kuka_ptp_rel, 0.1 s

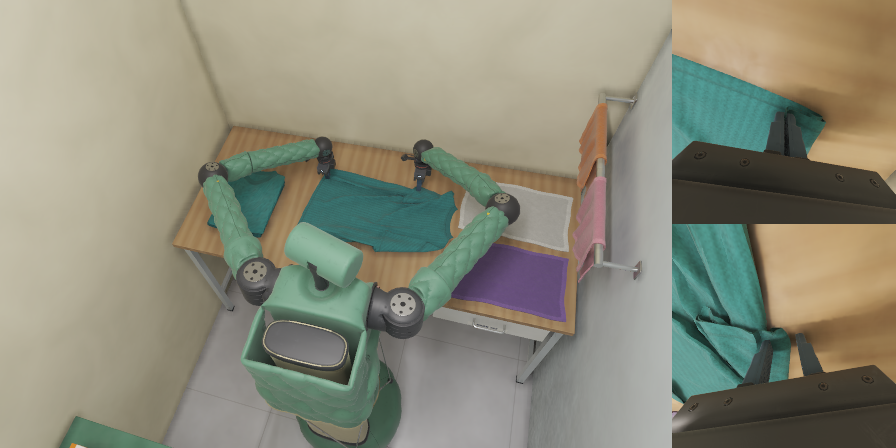R joints 88 33 -105 81 -82 80 -43, 864 -167 841, -17 0 -99, 99 0 -17, 33. L joints 87 45 -103 93 86 -74 -42, 834 264 840, 0 0 -100, 100 -1 0, 3. Torso joints 672. Base. Camera -510 -339 2698, 49 22 -84, 27 -96 -10

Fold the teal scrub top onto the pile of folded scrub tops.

R: PTP_REL {A1 -0.10, A2 -0.01, A3 -0.02, A4 -0.08, A5 -0.05, A6 -0.07, A7 -0.06}
L: GRIP(0.0)
